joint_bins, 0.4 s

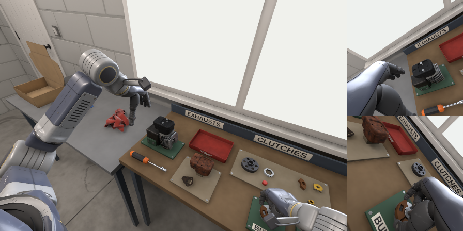R joints 65 83 -116 119 38 -45 59, 432 -178 900, 1 2 -100, 95 31 2, 30, tips 15 15 124, 15 77 125, 6 44 70, -10 41 62, -21 39 56. L joints 57 76 -50 99 60 -98 25, 517 304 1126, 0 0 -100, -100 0 0, 96, tips 15 12 123, 21 -106 124, 4 -106 125, -13 -107 122, -28 -104 102. Torso joints 600. Base. Camera 115 30 1475, 75 27 -61, 34 -94 0

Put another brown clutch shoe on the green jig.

128 127 127 128 127 128 128 92 128 122 128 128 134 128 128 128 128 128 128 129 128 128 128 128 128 128 128 128 128 128 255 128 128 128 128 128 128 128 128 128 128 128 128 128 128 128 128 128 128 128
